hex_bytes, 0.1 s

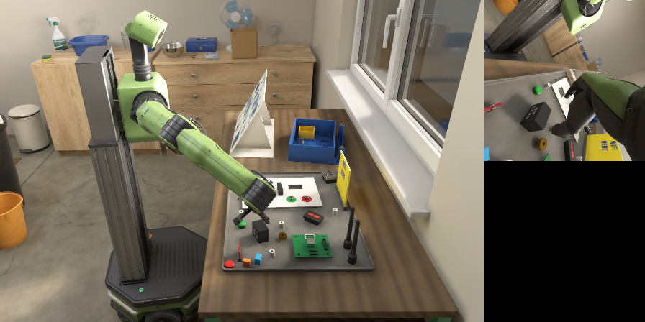R 39 719 957, 33 88 33, -43 -17 89, 44, tips 15 6 124, 15 87 125, 6 44 75, -10 40 66. Base. Camera 825, -1 49 87, 100 2 0

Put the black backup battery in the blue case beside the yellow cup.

8247F184C8008008008AD800800800800800800800800800800800800800800800
